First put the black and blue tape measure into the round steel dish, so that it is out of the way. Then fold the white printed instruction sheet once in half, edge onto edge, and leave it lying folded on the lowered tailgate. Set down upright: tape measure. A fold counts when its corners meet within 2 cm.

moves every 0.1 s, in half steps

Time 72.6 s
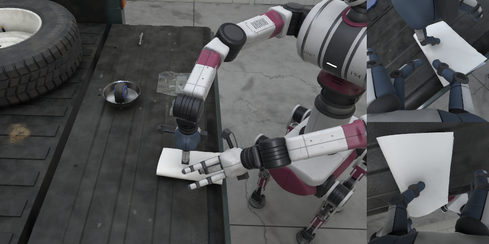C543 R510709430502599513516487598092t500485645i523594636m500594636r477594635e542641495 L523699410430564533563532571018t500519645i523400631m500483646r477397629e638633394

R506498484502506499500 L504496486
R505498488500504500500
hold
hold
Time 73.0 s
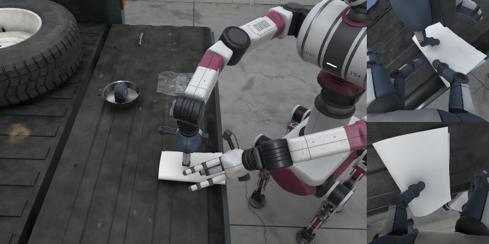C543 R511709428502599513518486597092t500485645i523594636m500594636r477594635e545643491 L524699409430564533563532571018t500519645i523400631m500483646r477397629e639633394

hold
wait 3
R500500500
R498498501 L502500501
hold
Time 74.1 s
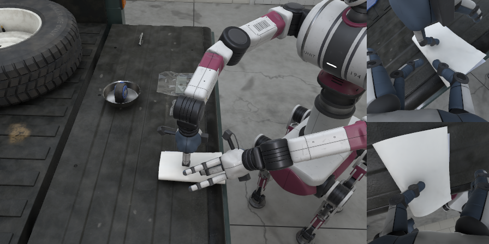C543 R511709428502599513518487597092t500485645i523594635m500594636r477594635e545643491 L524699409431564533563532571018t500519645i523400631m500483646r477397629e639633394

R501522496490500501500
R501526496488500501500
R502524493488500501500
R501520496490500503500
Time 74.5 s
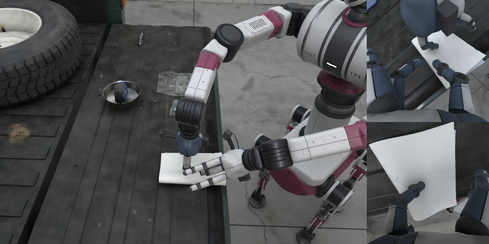C543 R511714427501600505518495598092t500485645i523594635m500594636r477594635e541643496 L524699409431564533563532571018t500519645i523400631m500483646r477397629e639633393

R501518498492500502500
R501518498494500500500
R499518498496500499500 L498502501
R489512505 L489504505
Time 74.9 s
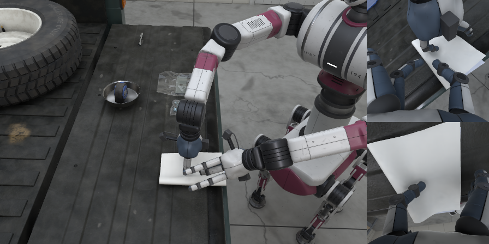C543 R511716426500600501518499598091t500486644i523594635m500594636r477594635e539644499 L523699409430564533563532571018t500519645i523400631m500483646r477397629e639633394

R479510512t500499500 L479508512
R468508520500500500500 L470512517
R466508520 L468510518
R468506520 L470508517
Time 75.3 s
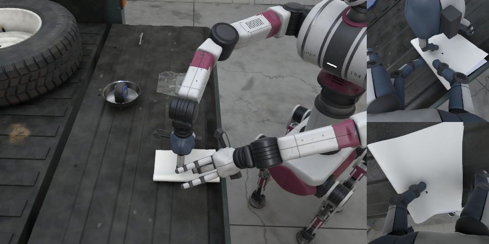C543 R506717429500600500518500598089t500488643i523594635m500594636r477594635e538644501 L518701412431564533563532571018t500519645i523400631m500483646r477397629e633636397

R472506518 L473508516
R480506512 L484504509
L492500502
hold
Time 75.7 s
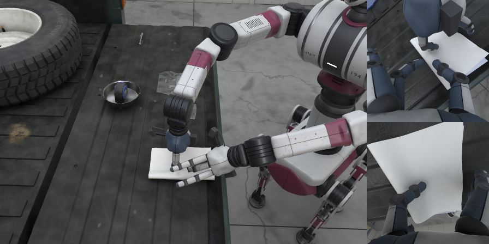C543 R502717431500600500518500598089t500488643i523594635m500594636r477594635e537645501 L515702414431564533563532571018t500519645i523400631m500483646r477397629e630638400

hold
hold
L492508500502496499500
L483516499504490501500
L475524499505486503500
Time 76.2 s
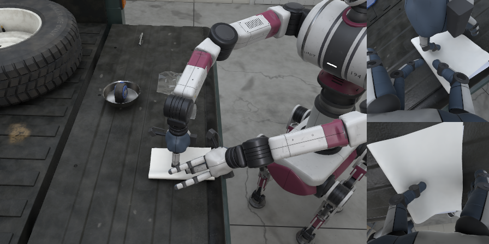C543 R502717431500600500518500598089t500488643i523594635m500594636r477594635e537645501 L513704414429563531560531574018t500519645i523400631m500483646r477397629e629639401

L475528499505484505500
L477526498505486505500
L482522497505488503500
L490520495
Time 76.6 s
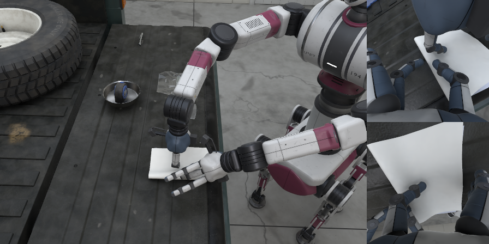C543 R502717431500600500518500598089t500488643i523594635m500594636r477594635e537645501 L508708414425560527552530580018t500519645i523400631m500483646r477397629e626644404

L496522493
L498522492
L500520492
L501518496
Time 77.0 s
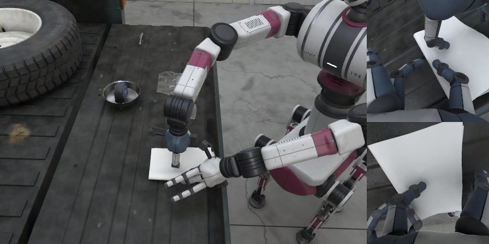C543 R502717431500600500518500598089t500488643i523594635m500594636r477594635e537645501 L508713413425560526552529581018t500519645i523400631m500483646r477397629e626648404

L500516494
L500516494
L501516496
L501510498
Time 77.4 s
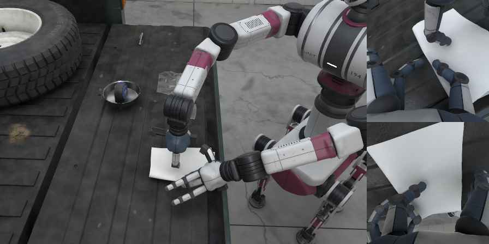C543 R502717431500600500518500598089t500488643i523594635m500594636r477594635e537645501 L508715412425560526551529581018t500519645i523400631m500483646r477397629e626651405

hold
hold
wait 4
L499502496
L502502493t500501501
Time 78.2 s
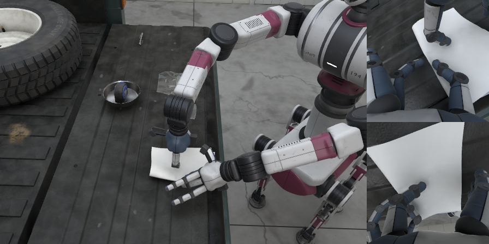C543 R502717431500600500518500598089t500487643i523594635m500594636r477594635e537645501 L508716412424560526551529581018t500518645i523400631m500483646r477397629e626651405

L505502490
L506502486
L508502483
L509504481t500499500
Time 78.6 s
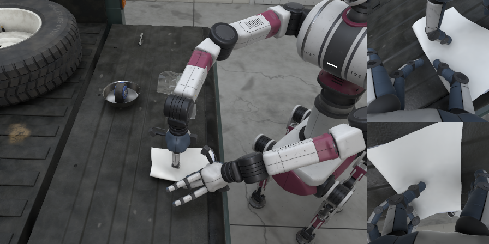C543 R502717431500600500518500598091t500486643i523594635m500594636r477594635e537645501 L509715410424560526551529581019t500520646i523400631m500483646r477397629e627651403

L511504480
R497508503t500499501 L508504483t500497499
Rt500501500
Rt500503499 Lt500496498
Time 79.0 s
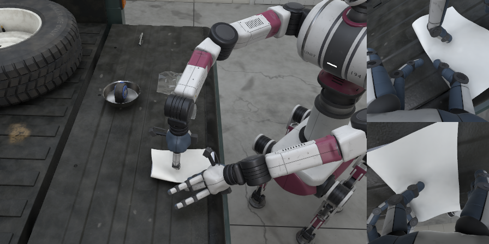C543 R503716431500600500518500598093t500484644i523594635m500594636r477594635e537645501 L511715408424560526551529581020t500521646i523400631m500483646r477397629e628651402

Rt500506498
Rt500509497 Lt500496498
Rt500511496
Rt500509497
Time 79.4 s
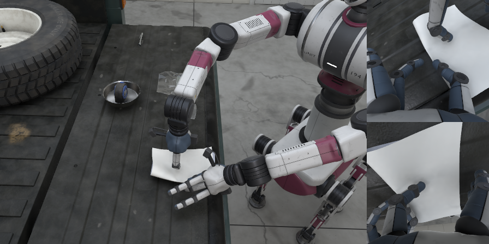C543 R503717431500600500518500598090t500486643i523594635m500594636r477594635e537645501 L511715408424560526551529581018t500519645i523399631m500483646r477397629e628651402

Rt500502500 Lt500497499
Rt500498501
Rt500496502 L503498497
L502488499
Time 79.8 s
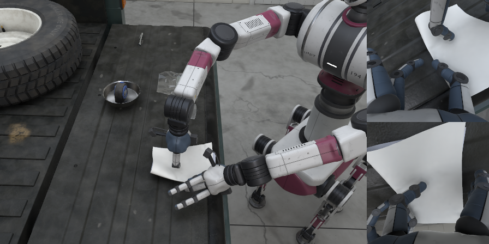C543 R502717431500600500518500598089t500488643i523594635m500594636r477594635e537645501 L511715408424560526551529581016t500517644i523399631m500483646r477397629e628651402

L506478500t500499500
L516476504t500501500
L528480502t500502501
L537486506
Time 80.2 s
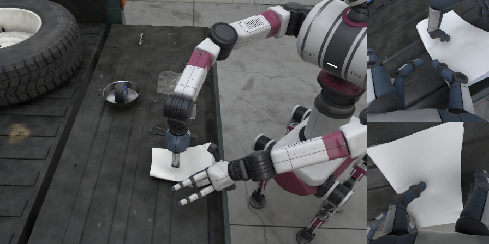C543 R502717431500600500518500598089t500488643i523594635m500594636r477594635e537645502 L514710408424560526551530581016t500517644i523399631m500483646r477397629e631644399

L541490505499500498500
L536494502
L527496501
L513500502
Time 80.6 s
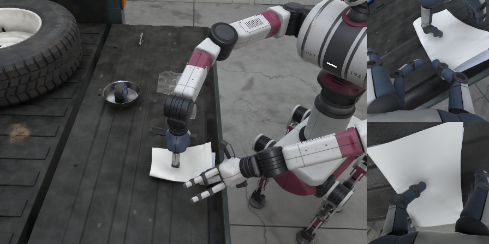C543 R502717431500600500518500598089t500488643i523594635m500594636r477594635e537645502 L522709409425561525551530581017t500518645i523399631m500483646r477397629e637638394

hold
hold
hold
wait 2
L498502499
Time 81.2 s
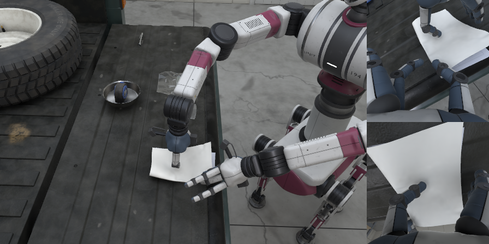C543 R502717431500600500518500598089t500488643i523594635m500594636r477594635e537645502 L522708409425561526551530581017t500518645i523399631m500483646r477397629e637637394

hold
hold
L499510504
L500518508
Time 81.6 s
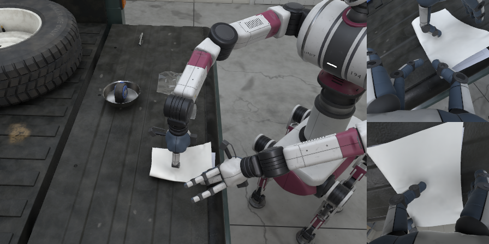C543 R502717431500600500518500598089t500488643i523594635m500594636r477594635e537645502 L522710410425561526551530580017t500518645i523399631m500483646r477397629e637638394

L501524504
L501524496
L502520491
L500516492
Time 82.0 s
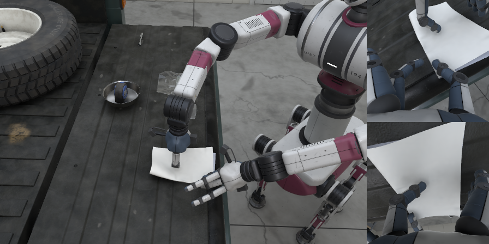C543 R502717431500600500518500598089t500488643i523594635m500594636r477594635e537645502 L523714409425561526551530581017t500518645i523399631m500483646r477397629e637641394

L500516492
L500518492
hold
hold
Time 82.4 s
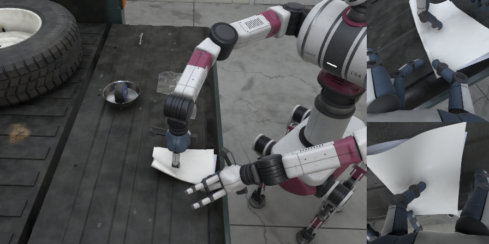C543 R502717431500600500518500598090t500487643i523594635m500594636r477594635e537645501 L522715408425561526551530581017t500518645i523399631m500483646r477397629e637644394

Lt500501500
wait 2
R498494501
R498482501
R498470499t500498501 L501506498
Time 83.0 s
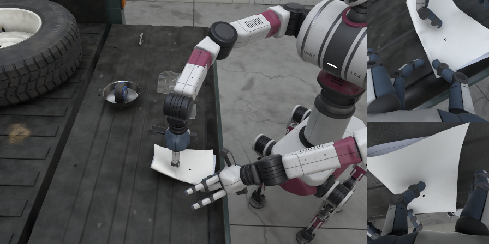C543 R502714432500600500518500598091t500486644i523594635m500594636r477594635e537644502 L522716408425561526551529581017t500518645i523399631m500483646r477397629e637644393

R500464500
R502466499
R500472500 Lt500502501
R500486500
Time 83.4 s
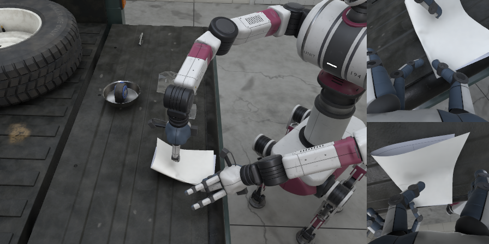C543 R502708432500600501518499598092t500485644i523594635m500594636r477594635e537640502 L523716408425561526551529581017t500518645i523399631m500483646r477397629e637644393

R500496500 Lt500503501
hold
hold
hold
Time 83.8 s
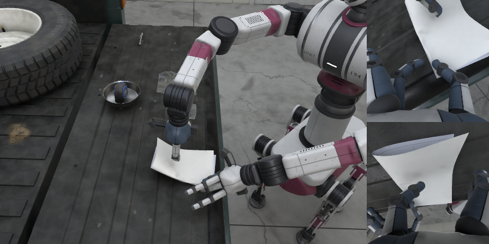C543 R502707432500600501518499598092t500485644i523594635m500594636r477594635e537640502 L522716408425561526551529581017t500518645i523399631m500483646r477397629e637644393

hold
R499502498 Lt500503501
R499504498
hold
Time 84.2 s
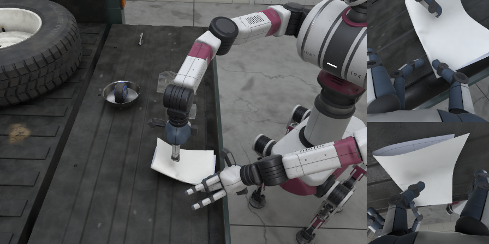C543 R502708432500600501518499598092t500485644i523594635m500594636r477594635e537640502 L522716408425561526551529581017t500518645i523399631m500483646r477397629e637644393

hold
Lt500504501
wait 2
R495490497494500502500t500462500i500458511m500458511r500458511
R493478496488498501500t500455501i500466511m500466511r500466511
R486460496478498504500t500451500i500481508m500482507r500481508
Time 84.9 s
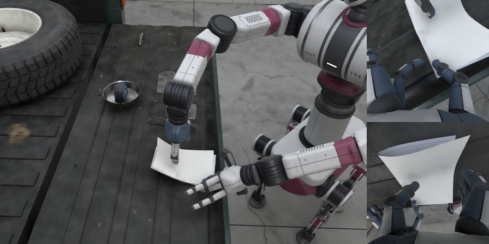C543 R501705431499600496518504598086t500463647i523567645m500567646r477567645e535638505 L522716408425561526551529581018t500518645i523399631m500483646r477397629e637644393

R485452490472498504500t500462498i500504502m500505501r500504502
R484458480468498505500t500476498m500507501 Lt500504502
R485468469466498505500i500506500m500506500r500506500
R484478459466500505500t500494499
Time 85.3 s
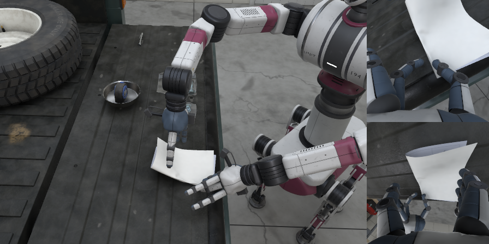C543 R498697426495597475515526595126t500427645i523572647m500572647r477572647e531634515 L522715408425560526551530581018t500519645i523399631m500483646r477397629e637644393

R483482449464500506500
R484488444464500506500
R484488444464500506500
R486490450464500506500
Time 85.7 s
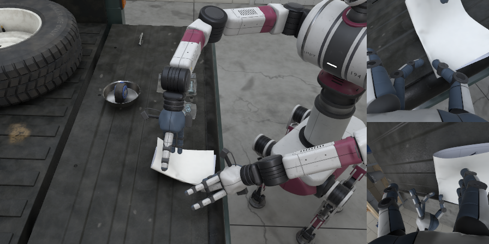C543 R495693415491587451514550586126t500424645i523574647m500574647r477574647e529637517 L523715408425561526551529581018t500518645i523399631m500483646r477397629e637644393

R487494456468500505500 Lt500504501
R490504463476500503500
R491512469482500503500
R495526476488500501500
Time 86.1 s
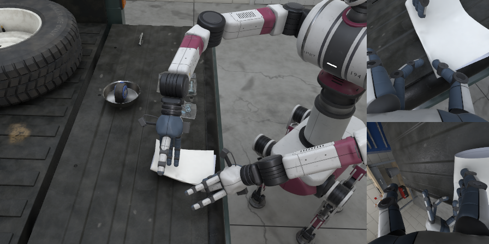C543 R493693406489576436512565575126t500424645i523574647m500574647r477574647e529642517 L523715408425561526551529581018t500518645i523399631m500483646r477397629e637644393

R495534483490500503500
R496532487494500502500
R498524492
R501518496
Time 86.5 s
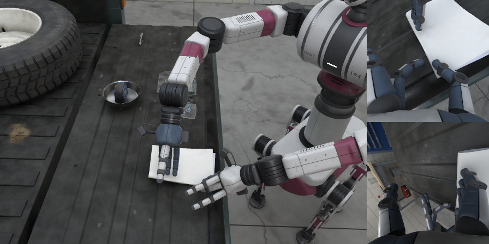C543 R492698404489573433512568572126t500424645i523574647m500574647r477574647e529647516 L523715408425561526551529581018t500518645i523399631m500483646r477397629e637644393

R499520498 Lt500505501
R499520498
R499520498
R500518500
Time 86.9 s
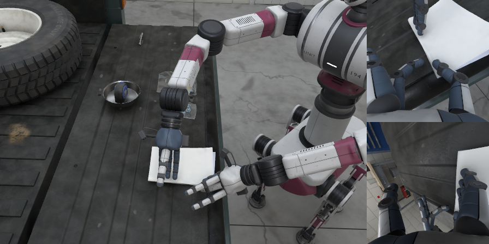C543 R492702403489573433512568572126t500424645i523574647m500574647r477574647e530649515 L522715408425561526551530581018t500519645i523399631m500483646r477397629e637644393

R500518500
R498512501
hold
Rr500501499
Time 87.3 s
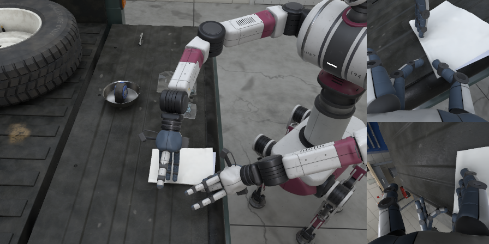C543 R492704403489573433512568572126t500424645i523573647m500574647r477573647e530650515 L522715408425560526551530581018t500519645i523399631m500483646r477397629e637644393

Rr500502499
R499504498498500501500
hold
Lt500504502
Rr500503499
R498498499
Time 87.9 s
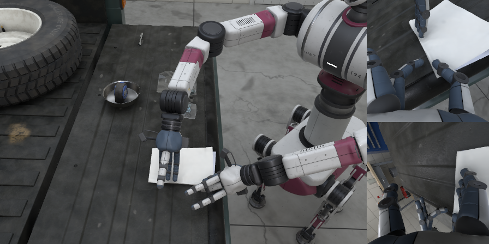C543 R492704403489573433512568572126t500424645i523573647m500574647r477573647e530650515 L523715408425560526551530581018t500519645i523399631m500483646r477397629e637644393

R496484499
R489472499
R479468500r500501500
R471472500r500499501
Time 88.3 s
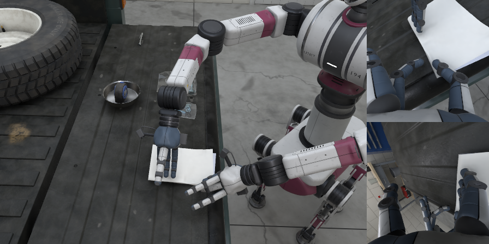C543 R490700403489573432512569572126t500424645i523573647m500574647r477576646e530648514 L523715408425561526551529581018t500519645i523399631m500483646r477397629e637644393

R466476499
R473484499
Rr500499500
R496500499
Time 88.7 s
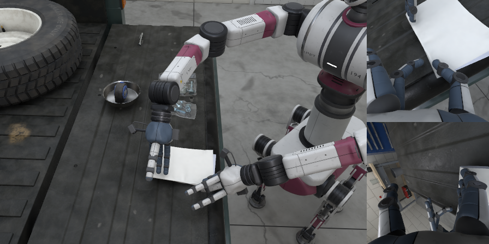C543 R485696403489573432512569572126t500424645i523573647m500574647r477574647e531648512 L523715408425561526551529581018t500519645i523399631m500483646r477397629e637644393

hold
Lt500505501
hold
R498508501
R498518501
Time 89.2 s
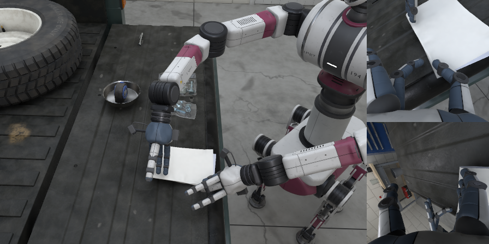C543 R485696403489573432512569572126t500424645i523573647m500574647r477574647e531648511 L522715408425561526551530581018t500519645i523399630m500483646r477397629e637644393

R499526502
R501528502 Lt500504501
R499524504
R497520505500502500500
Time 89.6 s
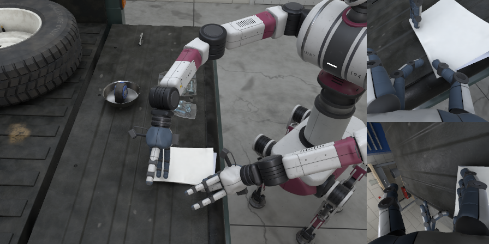C543 R485702404488573432512569572126t500424645i523573647m500574647r477574647e531651512 L522715408425561526551529581018t500519645i523399630m500483646r477397629e637644393

R496514507500506500500
R499510511500508500500
R499504511500508500500
R498502513500510500500
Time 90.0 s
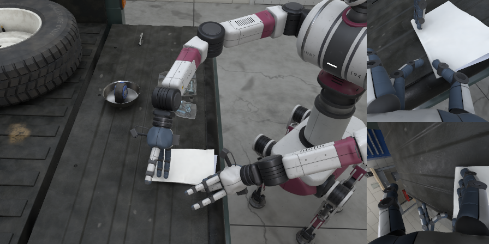C543 R484703406484573433516569571126t500424645i523573647m500574647r477574647e530650515 L522715408425561526551530581018t500519645i523399630m500483646r477397629e637644393

R498502513500510500500
R499504513499510498500
R500504508
hold
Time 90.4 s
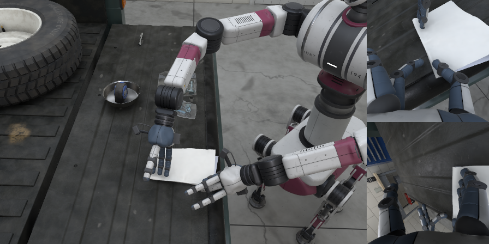C543 R484704409481573434520569570126t500424645i523573647m500574647r477574647e528648518 L522716408425561526551530581018t500519645i523399630m500483646r477397629e637644393

hold
hold
R498506501
R498510501 L501506502
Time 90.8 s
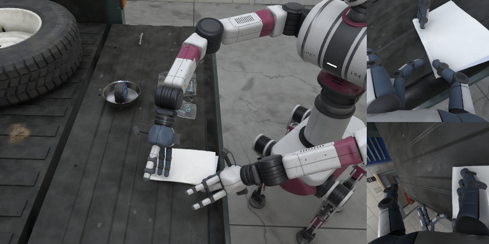C543 R484704409481573434520569570126t500424645i523573647m500574647r477574647e528648518 L522715408425561526551530581018t500519645i523399630m500483646r477397629e637644393

R499508498 L501498502
R499508498 L501492502
Ri500501499 L499484502
R500506500500500500500i500502499 L498482501t500500501
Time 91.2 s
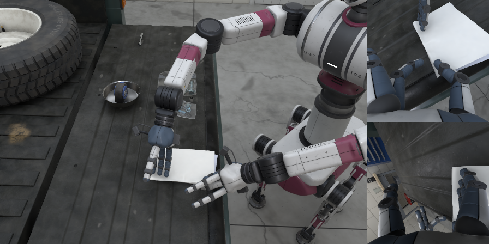C543 R484704409481573434520568570126t500424645i523572647m500574647r477574647e528649518 L523713408425561526551530581021t500522646i523399630m500483646r477397629e637642393

Lt500497499
Ri500503499 L500498500
hold
Ri500504499
hold
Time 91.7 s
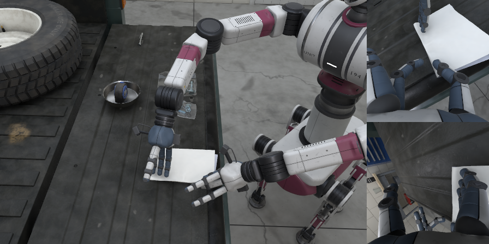C543 R484704409481573434520568570126t500424645i523573647m500574647r477574647e528648518 L523712408425561526551530581018t500519645i523399630m500483646r477397629e637641393

R492506500 L494498500
R479506500i500504498 L481492499
R467506501i500504498 L471492500
R461506503 L468496499
